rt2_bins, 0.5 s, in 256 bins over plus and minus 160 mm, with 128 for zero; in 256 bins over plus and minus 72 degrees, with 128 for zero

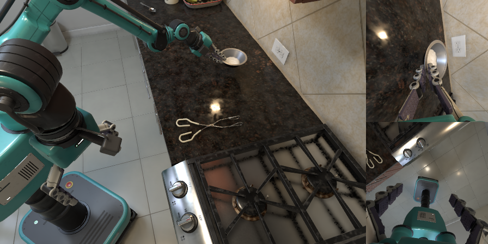R 528 92 323, 0 0 -100, 0 -100 0, 116. L 504 832 95, 53 52 -67, 48 47 74, 7. Camera 789 11 753, -31 52 -80, 87 49 -2

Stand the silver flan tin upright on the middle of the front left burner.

0 128 128 128 128 128 128 0 129 125 136 128 128 128 255
